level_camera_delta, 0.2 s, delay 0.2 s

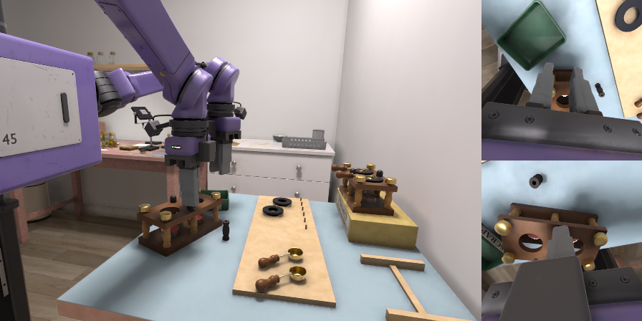R -93 175 483, 0 100 0, -27 0 -96, 0. L -48 145 622, 0 100 0, 71 0 -70, 25. Base. Camera 263, 0 20 98, 100 -2 0

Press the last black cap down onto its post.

R501508502500500500500 L502501502500500500500
